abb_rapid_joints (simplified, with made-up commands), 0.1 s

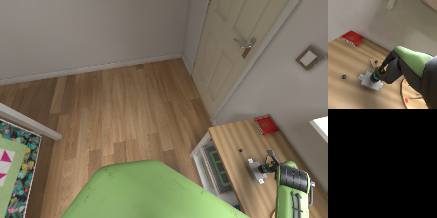R joints -9 29 112 -76 64, 430 -352 128, 10 8 -99, 64 -76 0, 9, tips 10 30 123, 17 63 125, 6 45 63, -10 43 56. Torso joints 870. Base. Camera 109 34 789, 44 26 -86, 51 -86 0
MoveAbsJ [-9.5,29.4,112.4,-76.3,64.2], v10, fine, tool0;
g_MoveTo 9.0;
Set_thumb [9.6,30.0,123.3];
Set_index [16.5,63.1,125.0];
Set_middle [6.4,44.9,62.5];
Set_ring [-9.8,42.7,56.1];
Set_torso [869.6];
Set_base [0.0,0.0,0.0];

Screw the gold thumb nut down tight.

MoveAbsJ [-9.5,29.6,112.4,-76.7,64.4], v20, fine, tool0;
g_MoveTo 0.0;
Set_thumb [9.8,28.9,123.3];
Set_index [16.5,64.1,125.0];
Set_ring [-9.8,42.0,56.6];
Set_base [-0.2,0.0,0.0];
